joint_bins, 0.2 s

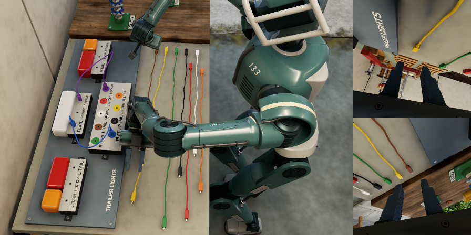R joints 108 35 -119 99 85 -98 -13, 473 -275 145, 0 -54 -84, 95 -25 17, 30. L joints 96 15 -126 87 77 -105 -15, 479 236 78, 6 80 -60, -99 0 -10, 30. Torso joints 373. Base. Camera 314 802 1214, 2 -56 -83, -100 -5 0

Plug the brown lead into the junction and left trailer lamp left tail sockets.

122 134 112 131 110 125 112 69 119 107 133 109 134 123 129 69 127 128 128 128
